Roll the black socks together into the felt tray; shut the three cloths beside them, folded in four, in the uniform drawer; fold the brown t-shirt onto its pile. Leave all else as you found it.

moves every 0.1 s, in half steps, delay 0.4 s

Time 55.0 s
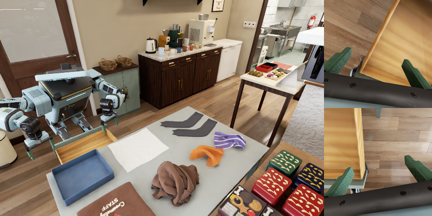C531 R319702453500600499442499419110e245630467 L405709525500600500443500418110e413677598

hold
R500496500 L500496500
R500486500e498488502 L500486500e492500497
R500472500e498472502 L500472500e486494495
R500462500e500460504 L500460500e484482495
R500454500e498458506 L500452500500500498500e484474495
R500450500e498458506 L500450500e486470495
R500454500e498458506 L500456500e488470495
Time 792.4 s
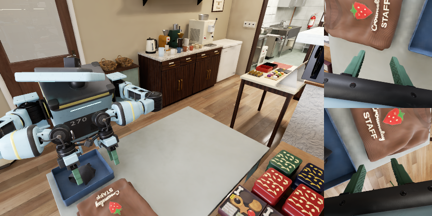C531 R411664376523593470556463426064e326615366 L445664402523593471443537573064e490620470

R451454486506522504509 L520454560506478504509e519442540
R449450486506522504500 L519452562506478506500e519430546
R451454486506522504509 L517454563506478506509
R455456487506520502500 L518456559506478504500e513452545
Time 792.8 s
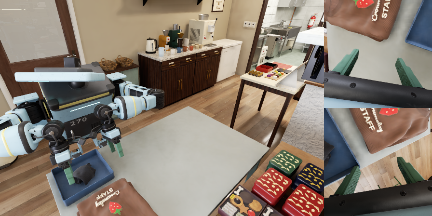C531 R403657374518594471547466419083e319612367 L448657412524594475434534566083e494615476

R459458489506518502509 L516458551506480504509e507446545
R465468491506516502500 L513466541504484504500e505460538
R477476492504512502500 L508476531504490502500e506478527
R488488495 L505488516
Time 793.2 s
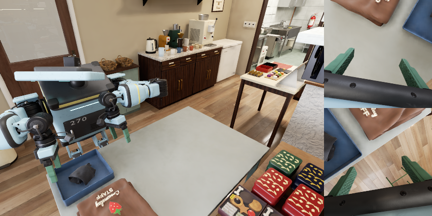C531 R394648371511595472535470411101e314609368 L452648424523595481423530557101e497605484

L504496502500498500500
hold
hold
hold
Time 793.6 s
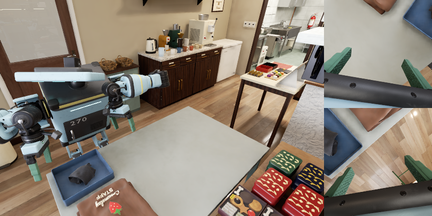C531 R386640369507597475525474407110e309607370 L454640434522597487416526548110e499597492

hold
hold
hold
hold
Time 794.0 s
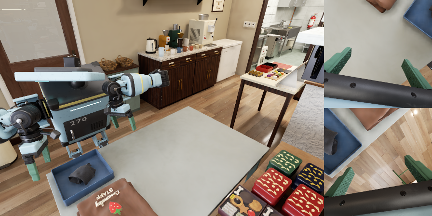C531 R386640369507597475525474407110e308607370 L455640434523597487416526547110e499596493

hold
hold
hold
hold
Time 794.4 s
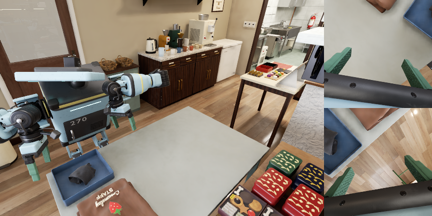C531 R386640369507597475525474407110e309607370 L455640434523597487416526547110e499596493

hold
hold
hold
hold
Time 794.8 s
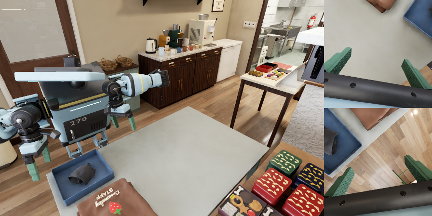C531 R386640369507597475525474407110e309607370 L455640434523597487416526547110e499596493

done
